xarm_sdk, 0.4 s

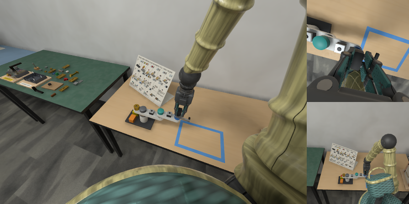R 488 -280 209, 1 0 -100, -59 -81 0, 25. Base. Head -16 45. Camera 128 -21 696, 68 -19 -71, -27 -96 0
arm.set_servo_cartesian([488.2, -280.0, 209.4, -179.7, -0.6, -36.3])
arm.set_gripper_position(193)
base.move(0.0, 0.0, 0.0)
head.move(-16.0, 45.0)

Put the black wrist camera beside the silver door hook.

arm.set_servo_cartesian([489.0, -276.7, 203.0, -179.4, -0.3, -37.1])
arm.set_gripper_position(119)
head.move(-15.8, 45.0)
